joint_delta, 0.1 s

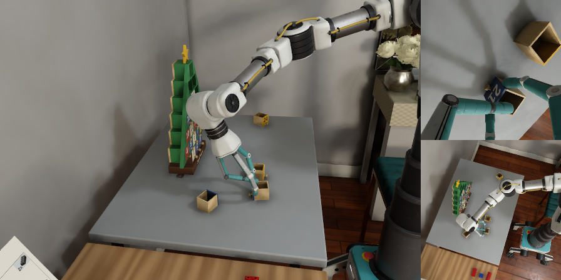R joints 78 -6 -99 52 103 -91 -127, 531 106 29, -40 -4 -91, -91 -8 41, 45, tips 0 30 179, 25 13 201, -26 13 201. Torso joints 388. Camera 515 976 653, 12 -88 -47, -99 -12 -5

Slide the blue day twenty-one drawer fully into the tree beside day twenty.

R500500500499500500500485t500500500i491497499m509497499
